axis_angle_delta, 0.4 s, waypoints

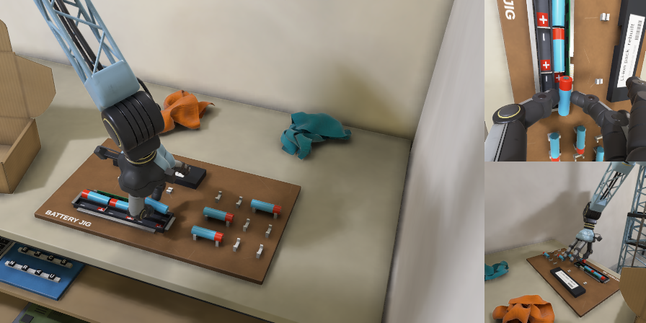R 535 -158 67, 32 5 -94, 93 -17 31, 13, tips 0 -20 176, 30 100 175, 0 17 178, -30 100 175. Camera -275 -498 839, 78 14 -61, 21 -98 4

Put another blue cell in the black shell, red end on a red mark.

position: 0.0 -0.2 -1.6; gripper: 0.0; thumb: 0.0 0.8 -0.3; index: 0.0 0.0 0.0; middle: 0.0 -1.2 -0.4; ring: 0.0 0.0 0.0
